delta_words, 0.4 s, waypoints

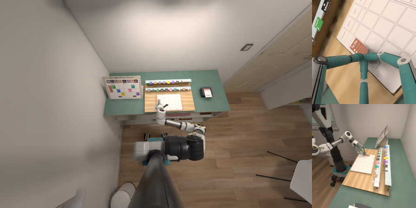R 35 1134 465, -3 76 65, 3 65 -76, 0, tips 0 -7 199, 6 4 199, -4 2 198. Base. Camera 1194, 0 93 38, 100 0 0

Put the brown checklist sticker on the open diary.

R left 1 down 3 near 1 tipnear 2 open 1t500503499i498498499m505495497
